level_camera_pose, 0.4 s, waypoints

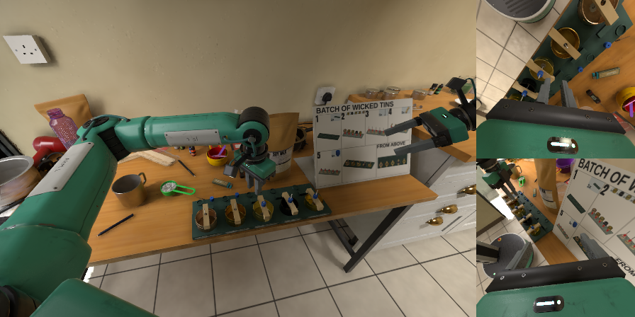R 448 284 443, -72 64 27, 35 0 94, 100. L 48 404 376, 6 100 6, -66 0 75, 22. Base. Head 18 38. Camera 517, 0 62 79, 100 0 0
R612571361428564527535500594100 L512601344506600506434500575022 B500500500 E500500

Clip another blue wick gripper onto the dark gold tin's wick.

L499610356500600500434500575022 E499500
